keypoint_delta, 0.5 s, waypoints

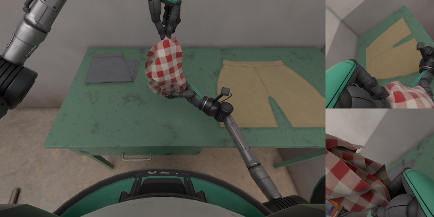R 21 432 357, -99 -3 -12, -12 0 99, 0, tips 14 41 126, 23 50 125, 3 48 126, -13 47 122, -28 49 109. L 11 221 391, 8 100 1, -98 8 -20, 0, tips 14 -37 126, 21 -50 126, 4 -51 126, -12 -47 122, -27 -49 109. Base. Head 0 56. Camera 1425, 0 84 54, 100 0 0

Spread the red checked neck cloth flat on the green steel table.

R513489500500510500500510500t502523492i497488495m502493496r500500500l501501500 L493505500500499500500499501t503475491i499510496m500506497r500500500l500500500 B500500500 E499499
